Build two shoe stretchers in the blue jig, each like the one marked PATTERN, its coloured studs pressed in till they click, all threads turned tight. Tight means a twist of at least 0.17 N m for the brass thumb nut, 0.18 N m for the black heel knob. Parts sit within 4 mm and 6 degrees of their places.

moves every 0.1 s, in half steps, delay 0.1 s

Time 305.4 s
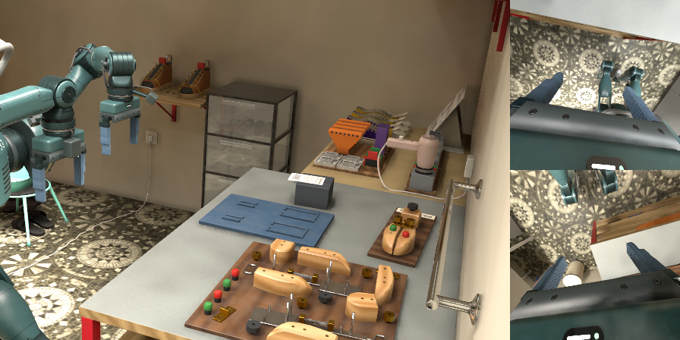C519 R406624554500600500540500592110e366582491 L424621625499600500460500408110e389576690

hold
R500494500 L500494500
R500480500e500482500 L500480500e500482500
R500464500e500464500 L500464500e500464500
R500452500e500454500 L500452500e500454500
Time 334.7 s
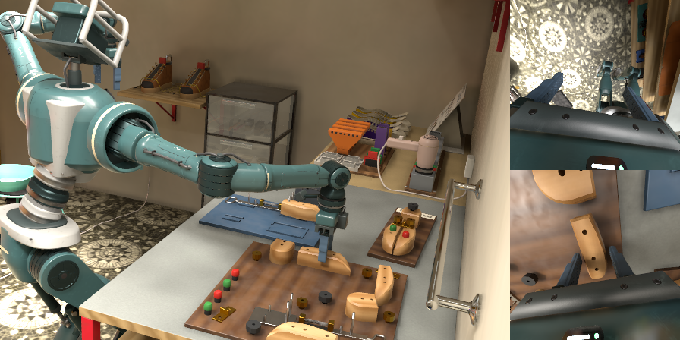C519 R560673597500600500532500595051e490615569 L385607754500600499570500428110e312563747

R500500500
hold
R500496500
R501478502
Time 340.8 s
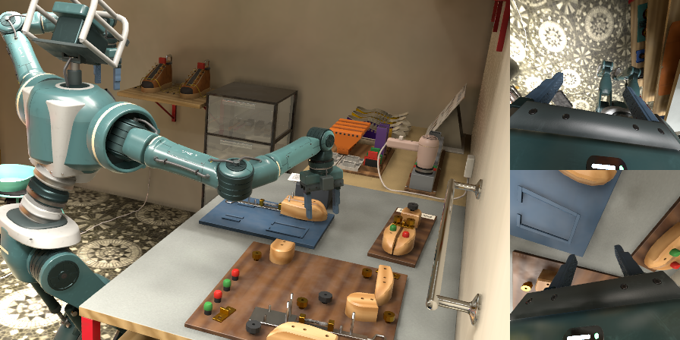C519 R563661633515599500596485524069e500622586 L385607754500600499570500428110e312563747

R519498374513572487500
R519498374513572487500
R518500372516574488500
R519500374519572488500
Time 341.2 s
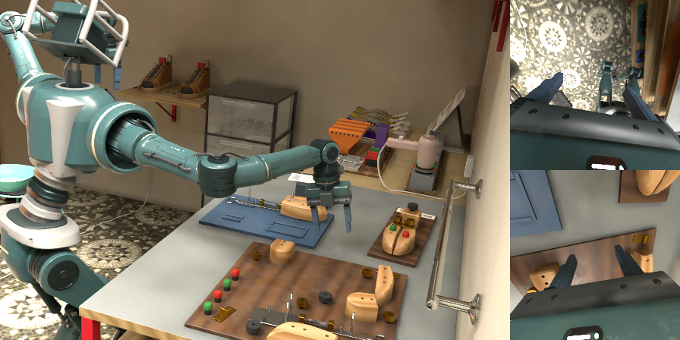C519 R567661606523597499593478470069e491614569 L385607754500600499570500428110e312563747

R520498371520572487500
R520496371519572485500
R518498372522572486500
R518500375523570488500
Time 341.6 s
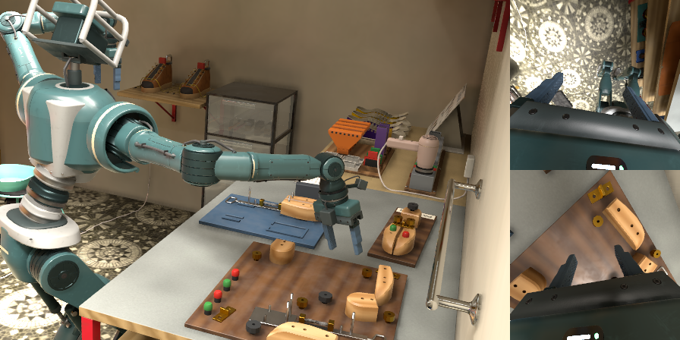C519 R571661578532595499561479424069e482605560 L385607754500600499570500428110e311563747

R518500375525568487500
R519502384522564486500
R516506398521556489500
R511514424518544491500
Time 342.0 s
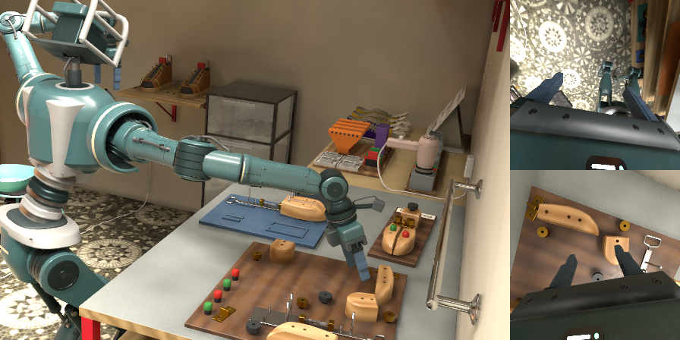C519 R575662553539592498515492402069e478602558 L385607754500600499570500428110e311563747

R508518450513530494500
R504516473507518496500
hold
hold
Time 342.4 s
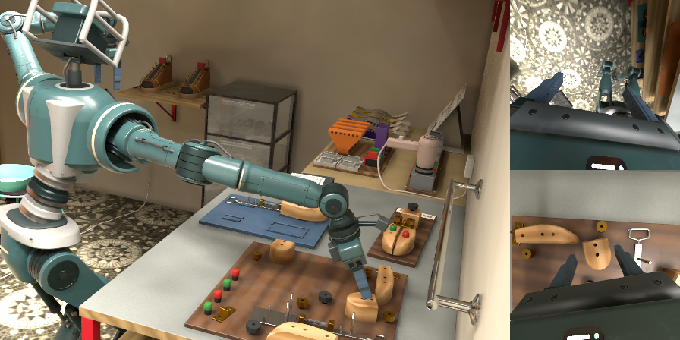C519 R576665543542591498495500400069e480604558 L385607754500600499570500428110e311563747

hold
R500500500
R500504500
R502520499
R502538499499502503500
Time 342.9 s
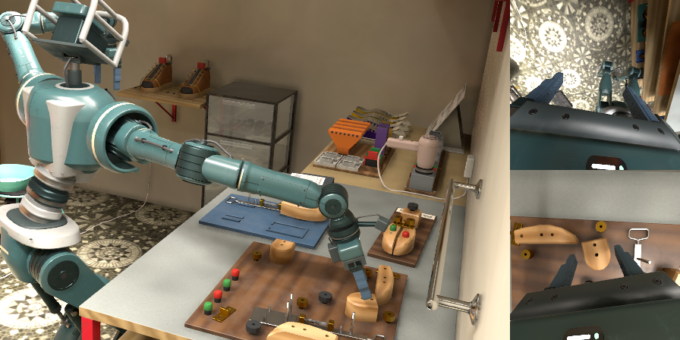C519 R576665543542590498495500400069e480604558 L385607754500600499570500428110e312563747

R503542501
R501536502500500500500
R499520498
hold
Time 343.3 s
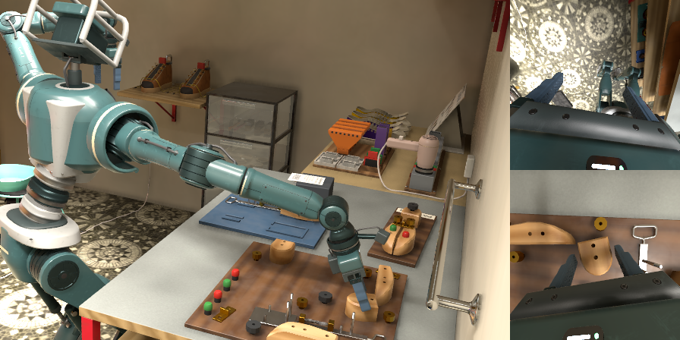C519 R577673543542591497494500400069e482607560 L385607754500600499570500428110e312563747

hold
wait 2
R500500500500500500477
hold
hold
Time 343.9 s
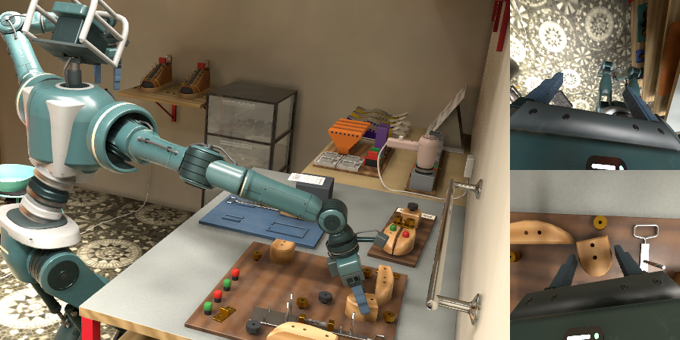C519 R577674543542591497494500400065e482607560 L385607754500600499570500428110e312563747

hold
R500496500
R499476503
R497452507500502500500
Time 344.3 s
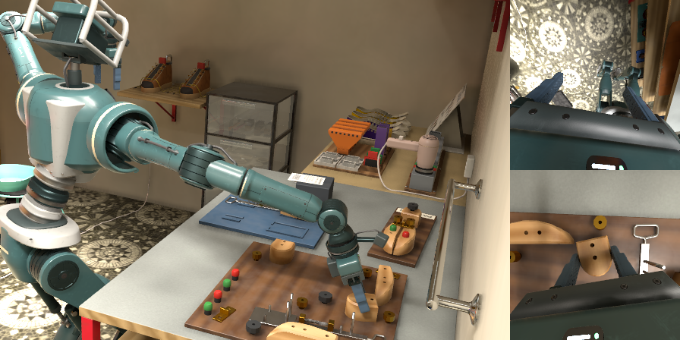C519 R577674543542591497494500400057e482607560 L385607754500600499570500428110e312563747

R490426521502504499500e477480479
R482414542502504499500e465468475
R469428570502506499500e461456475
R459450595500506500500e461456480
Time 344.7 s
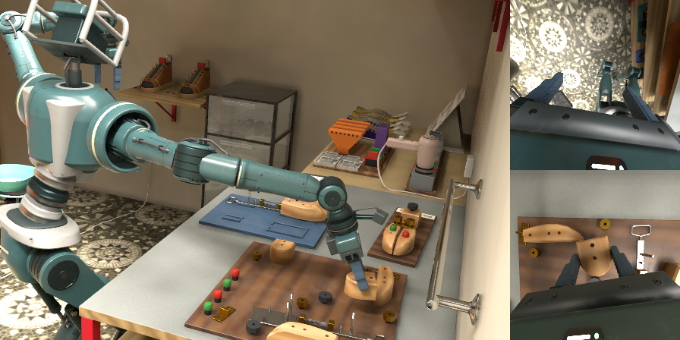C519 R575660548542591497492500400057e477602556 L385607754500600499570500428110e312563747

R454474607501506502500
R453490613501506502500
R451500614501506502500
R451502617502506499500
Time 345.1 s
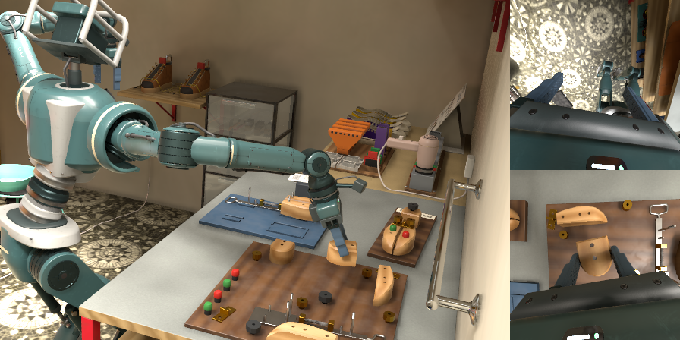C519 R565653569541591495487500401057e470594553 L385607754500600499570500428110e312563747

R451500614502506499500
R451500614501506502500e516512506
R450502615501506502500
R451502614503506501500
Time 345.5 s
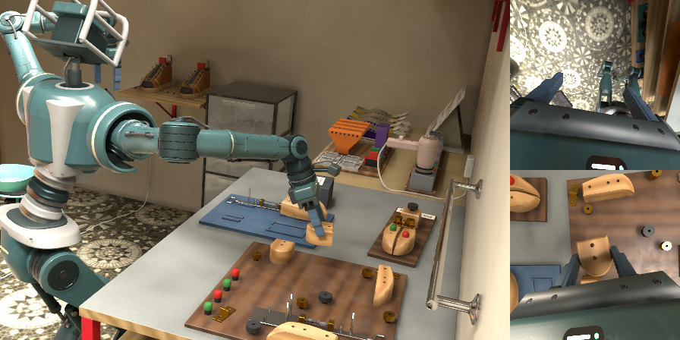C519 R554653593541591493483500401057e471592554 L385607754500600499570500428110e312563747

R451502614501506502500
R451500614500506500500
R450502615500506500500
R451502614502506499500
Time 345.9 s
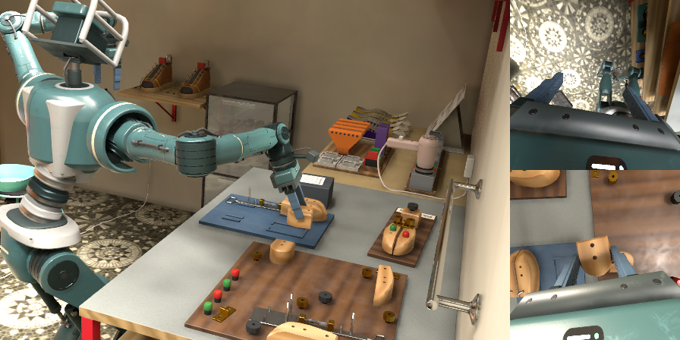C519 R543653618540591491479500402057e480601559 L385607754500600499570500428110e312563747

R453502613501506502500
R450500612501506502500e565594603
R449502613500506500500e557564608
R449500613500506500500e550530613
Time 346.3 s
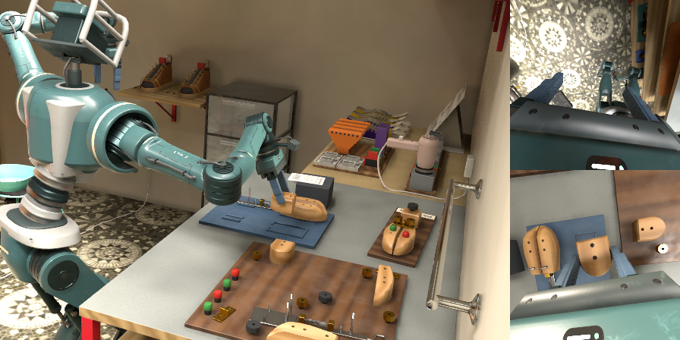C519 R533653642539591490474501403057e495622576 L385607754500600499570500428110e312563747

R450500615500506500500e544506614
R451500614500506500500e538478611
R451502609500506500500e529466605
R453500608502506499500e519466611
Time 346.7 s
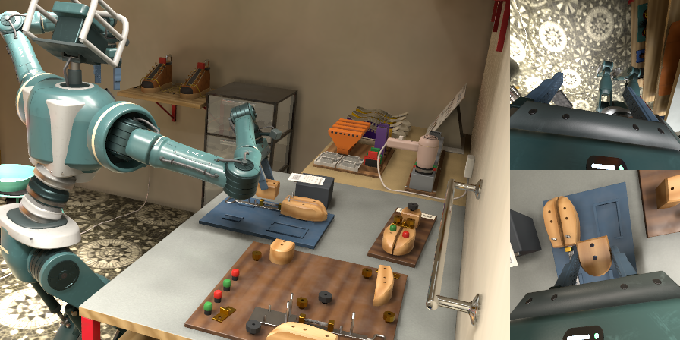C519 R522653666539591488470500405057e505624600 L385607754500600499570500428110e312563747

R457500596e509474596
R464502577501502502500e502480577
R477510550501502502500e499484550
R489516524e500488522
